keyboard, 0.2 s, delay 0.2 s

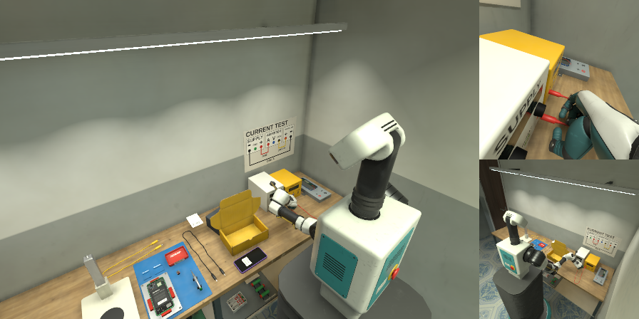R 234 972 1116, -18 93 33, 88 0 48, 9, tips 17 30 106, 18 64 108, 6 43 74, -10 40 66, -22 40 59. Base. Camera 999, -2 50 87, 100 4 0

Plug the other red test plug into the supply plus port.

> x7 thumb 0 5 0 index 0 -5 0
